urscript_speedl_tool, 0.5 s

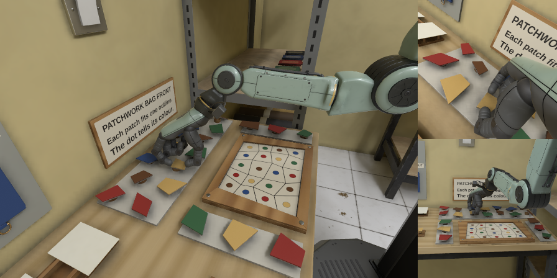R -97 377 474, -5 98 -21, -99 -2 13, 18, tips 23 30 129, 23 82 130, 8 53 82, -13 49 74. Base. Camera 384, -2 53 85, 100 4 0

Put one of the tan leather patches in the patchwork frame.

speedl(in_tool([0.014, -0.036, -0.032, -0.08, -0.01, 0.34]), a=5)
rq_move(247)
set_thumb([0.000, 0.000, 0.000])
set_index([0.000, 0.000, 0.000])
set_middle([0.000, 0.000, -0.011])
set_ring([0.000, 0.004, -0.008])
set_base([0.000, 0.000, 0.000])
